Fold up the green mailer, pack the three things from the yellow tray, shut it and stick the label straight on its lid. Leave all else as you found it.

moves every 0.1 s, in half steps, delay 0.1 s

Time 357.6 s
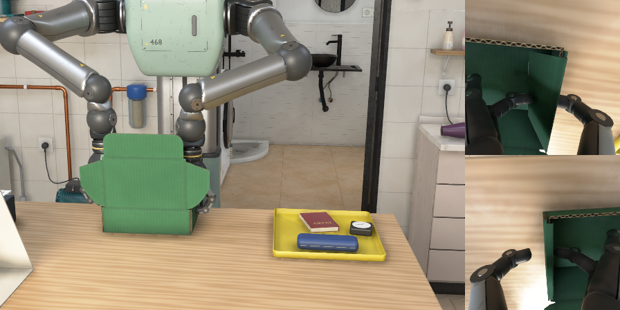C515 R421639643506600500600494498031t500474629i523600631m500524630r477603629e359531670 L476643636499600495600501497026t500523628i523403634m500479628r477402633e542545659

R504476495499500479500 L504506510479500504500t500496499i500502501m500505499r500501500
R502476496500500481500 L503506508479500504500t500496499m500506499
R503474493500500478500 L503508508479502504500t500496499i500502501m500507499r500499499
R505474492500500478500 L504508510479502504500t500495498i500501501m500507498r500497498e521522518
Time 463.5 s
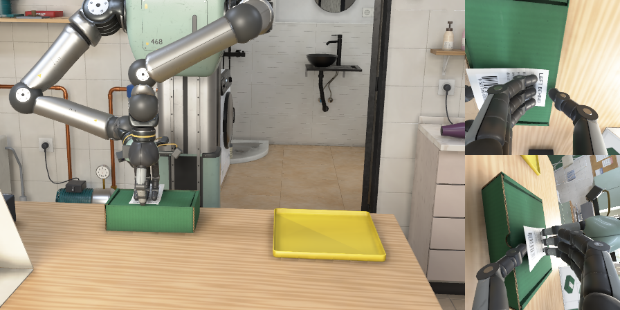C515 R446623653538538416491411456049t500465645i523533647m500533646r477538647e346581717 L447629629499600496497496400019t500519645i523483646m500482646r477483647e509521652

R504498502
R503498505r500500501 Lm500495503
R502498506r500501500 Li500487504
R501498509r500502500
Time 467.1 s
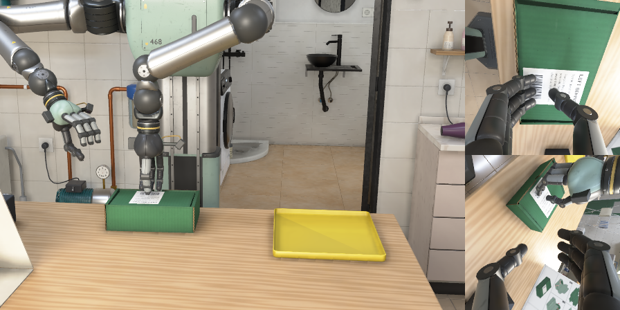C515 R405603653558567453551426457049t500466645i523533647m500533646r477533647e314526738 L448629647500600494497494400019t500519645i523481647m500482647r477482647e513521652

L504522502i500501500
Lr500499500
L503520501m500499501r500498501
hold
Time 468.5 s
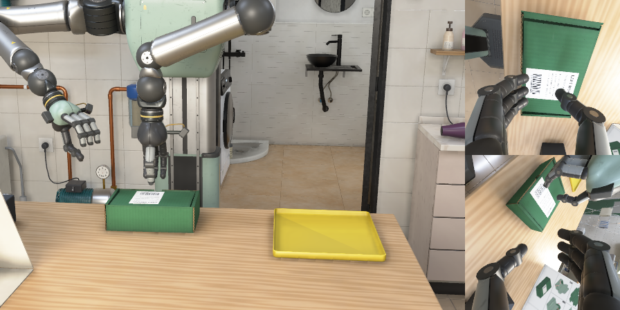C515 R404603653558567453551426457049t500466645i523533647m500533646r477533647e314527738 L452618647500600496502496400047t500532645i523468647m500467647r477467647e518514652

L587458499514470503500t500505500m500497500r500497500
L587458499515470502500
L587456502515470502500e584462527
L587454502514470503500e584452534
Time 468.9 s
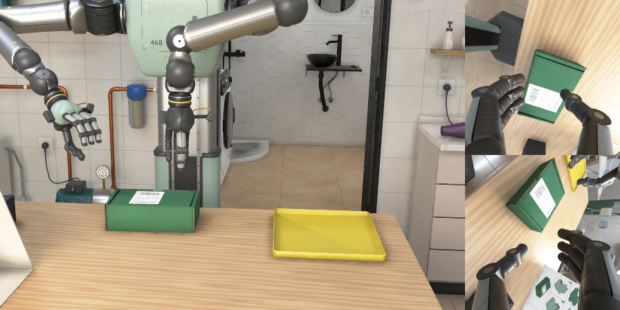C515 R405603653557567453552426457049t500466645i523533647m500533646r477533647e314527738 L470608647497600505524506403060t500539645i523462646m500462647r477462647e540510655

L587456502514470503500e581466538
L583460504513472501500
L553476502508482502500
L518492503
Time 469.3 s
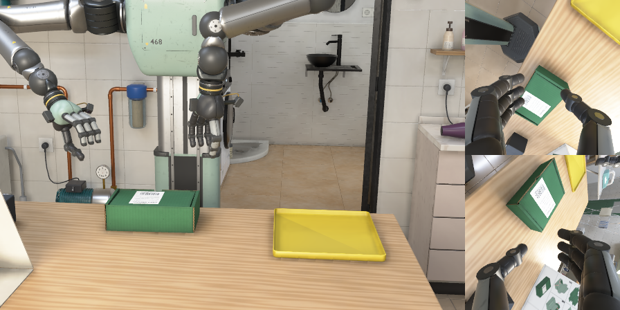C515 R405603653557567453552426457049t500466645i523533647m500533646r477533647e314526738 L488599647492599514544516412060t500540645i523462646m500462647r477462647e558503663

hold
hold
hold
hold
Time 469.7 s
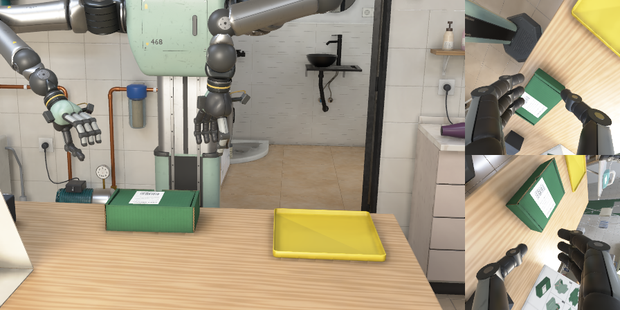C515 R405603653557567453552426457049t500466645i523533647m500533646r477533647e314526738 L490598647491598515547518413060t500540645i523462646m500462647r477462647e560503665

hold
hold
hold
hold
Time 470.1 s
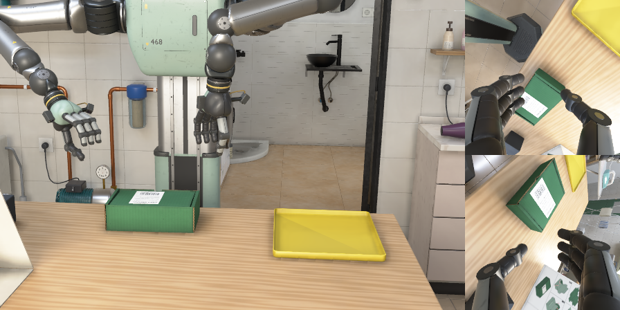C515 R405603653557567453552426457049t500466645i523533647m500533646r477533647e314526738 L491598648491598515547518413060t500540645i523462646m500462647r477462647e560503665

hold
hold
hold
hold
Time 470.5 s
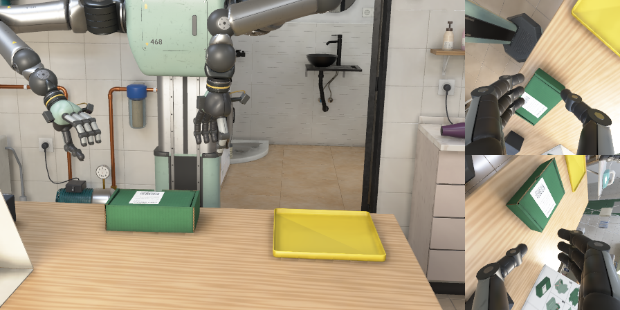C515 R405603653557567453552426457049t500466645i523533647m500533646r477533647e314526738 L490598647491598515547517413060t500540645i523462646m500462647r477462647e560503665

hold
hold
hold
hold
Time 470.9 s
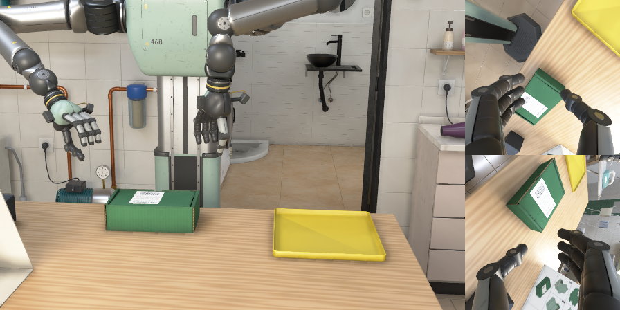C515 R405603653557567453552426457049t500466645i523533647m500533646r477533647e314526738 L490598647491598515547517413060t500540645i523462646m500462647r477462647e560503665

done
